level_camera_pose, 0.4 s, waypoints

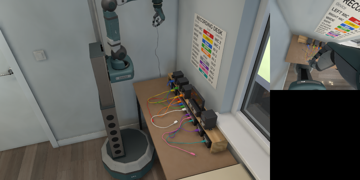R 102 545 1525, -55 81 19, 79 58 -21, 0, tips 16 37 124, 16 58 125, 7 45 63. Base. Camera 1219, -5 60 80, 100 9 0
R525636631445581519579558479000t500500500i500500500m500500500 B500500500

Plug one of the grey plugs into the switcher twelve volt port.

R538636594459581541560558445000t502518493i503483493m500500501
